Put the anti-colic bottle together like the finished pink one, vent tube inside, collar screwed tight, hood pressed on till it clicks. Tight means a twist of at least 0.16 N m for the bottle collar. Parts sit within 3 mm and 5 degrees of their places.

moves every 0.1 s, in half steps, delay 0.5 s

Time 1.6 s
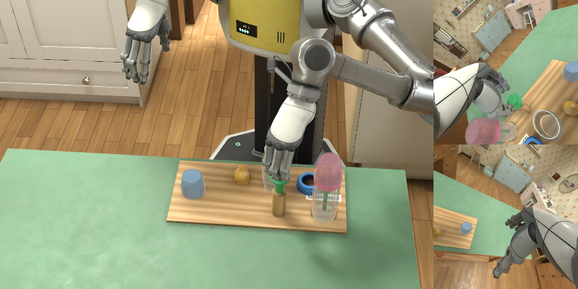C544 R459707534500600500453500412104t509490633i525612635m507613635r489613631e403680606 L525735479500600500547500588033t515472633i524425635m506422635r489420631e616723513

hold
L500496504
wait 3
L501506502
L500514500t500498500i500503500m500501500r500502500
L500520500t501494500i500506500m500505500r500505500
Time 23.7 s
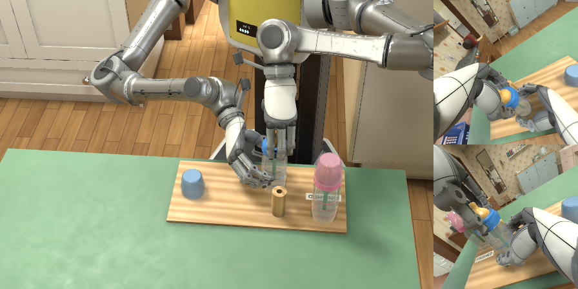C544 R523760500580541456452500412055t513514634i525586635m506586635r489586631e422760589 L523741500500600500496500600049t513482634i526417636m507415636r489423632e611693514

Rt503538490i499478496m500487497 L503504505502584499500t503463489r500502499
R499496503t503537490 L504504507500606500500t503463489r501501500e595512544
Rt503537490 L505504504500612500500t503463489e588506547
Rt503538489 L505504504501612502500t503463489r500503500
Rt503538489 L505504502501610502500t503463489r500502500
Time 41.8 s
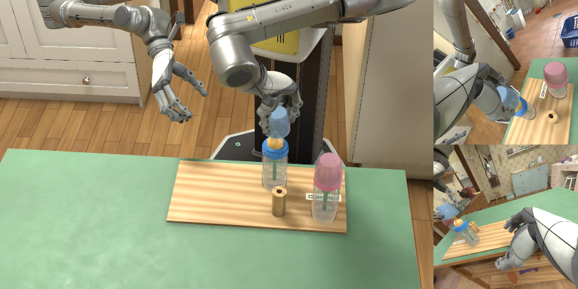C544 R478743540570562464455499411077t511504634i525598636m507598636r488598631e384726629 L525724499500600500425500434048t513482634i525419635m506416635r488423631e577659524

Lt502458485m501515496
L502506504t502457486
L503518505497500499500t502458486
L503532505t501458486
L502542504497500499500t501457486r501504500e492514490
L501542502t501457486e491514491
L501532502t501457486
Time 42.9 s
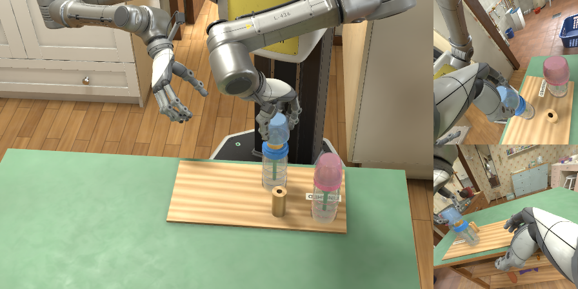C544 R478743540570562464455499411077t511504634i525598636m507598636r488598631e384726629 L525730500501600499425499434048t513482634i525419635m507416635r488423631e577661523

L503528501t504457486m499514497r500506499
Lt505457486
Lt505456486
Lt505456486r501504499
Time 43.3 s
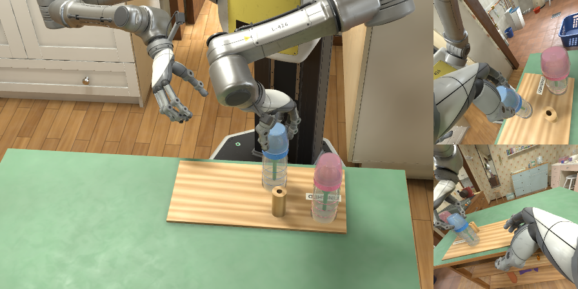C544 R478743540570562464455499411077t511504634i525598636m507598636r488598631e384726629 L524736500501600498425499434049t513482634i526419635m507416635r488423631e577663522

Lt505456486
L500520500t505456486
L500510500t505456486r500505499
L502502499t502477496i499513498m500507499r500503500
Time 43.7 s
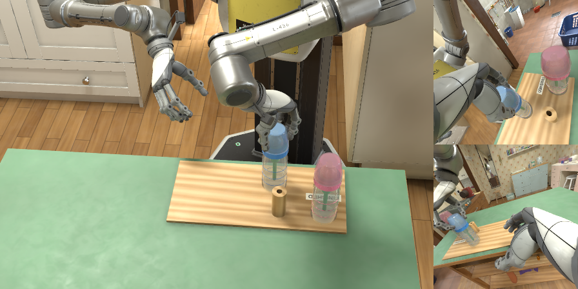C544 R478743541570562464455499411077t511504634i525598636m507598636r488598631e384726629 L525737500500600498425499434049t513483634i525420635m507416635r488424631e577664521

L503498501t500501500i500501500m500501500r500501500e495496503
L502496504i500499500m500499500r500499500
L502496504
L501494502t500499500i500499500m500499500r500498500
Lt500500499i500499500m500499500
L502494504t499504500i499495500m500496500r500495500
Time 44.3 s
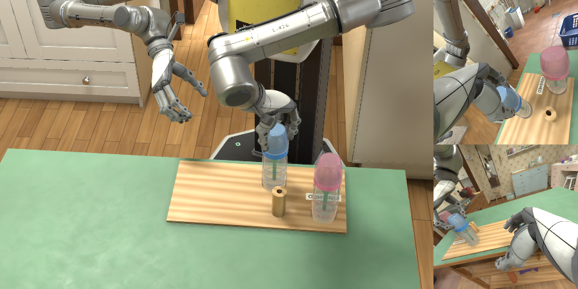C544 R478743540570562464455499411077t511504634i525598636m507598636r488598631e384727629 L524736499500600498425499434049t513483634i526419635m507416635r488424631e577664521

Lt499507500i499492500m500492500r500488500
L503490501t499507500i499490500m500489500r500485500
L503482501t499506500i500492500m500491500r500487500
L501466502t500503500i500495500
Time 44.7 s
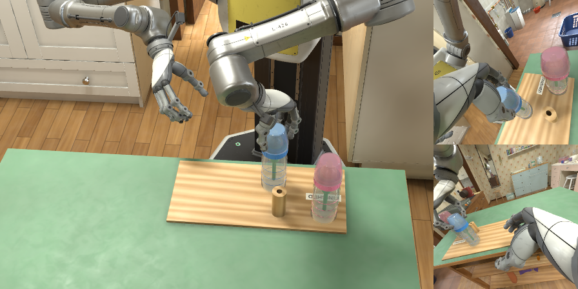C544 R478743540570562464455499411077t511504634i525598636m507598636r488598631e384726629 L524736499501600498425499434053t513485634i526417635m507414635r488422631e577663522

L501446502m500499500
L501426502m500502500e494476517
L501412502m500503500e484460529
L501420502e472448541
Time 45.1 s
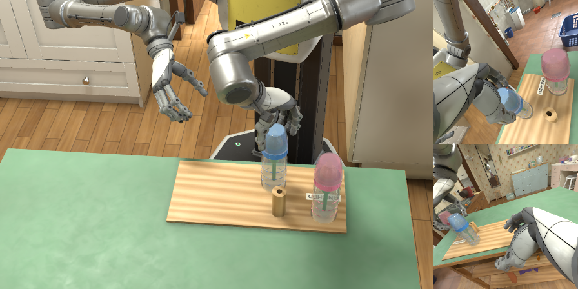C544 R478743540570562464455499411077t511504634i525598636m507598636r488598631e384726629 L525734500501600498425499434070t512492634i525408635m507404635r488408631e577662522

L501440502e468452541
L501466502e473470529
L501486502e484490513
hold
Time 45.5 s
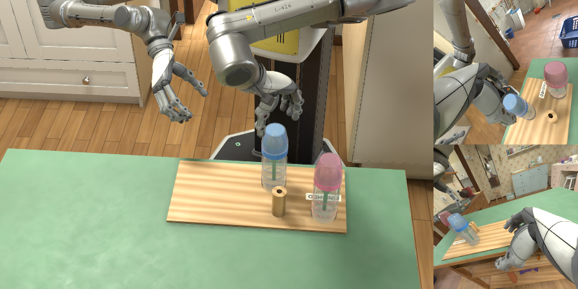C544 R478743540570562464455499411077t511504634i525598636m507598636r488598631e384726629 L525722499500600498425499434074t511494634i525405635m507403635r488404631e577659525

hold
hold
hold
hold
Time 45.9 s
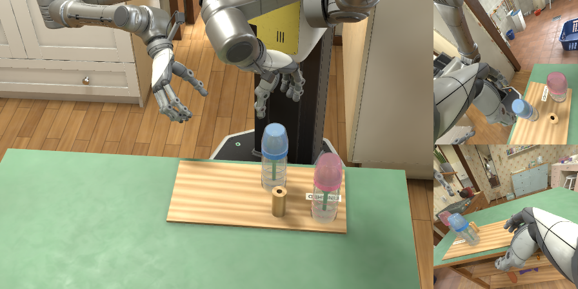C544 R478743540570562464455499411077t511504634i525598636m507598636r488598631e384726629 L524711500500600498425499434074t511494634i525405635m507404635r488404631e573649533

hold
hold
hold
hold
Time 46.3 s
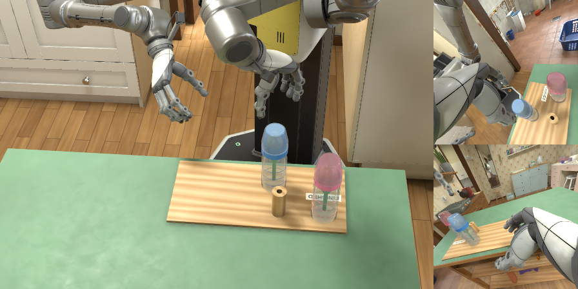C544 R478743540570562464455499411077t511504634i525598636m507598636r488598631e384726629 L524711499500600498425499434074t511494634i525405635m507404635r488404631e573648533

hold
hold
hold
hold
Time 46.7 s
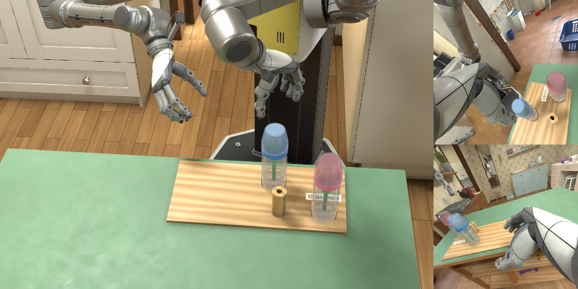C544 R478743540570562464455499411077t511504634i525598636m507598636r488598631e384726629 L524711499500600498425499434074t511494634i525405635m507404635r488404631e573648533

done
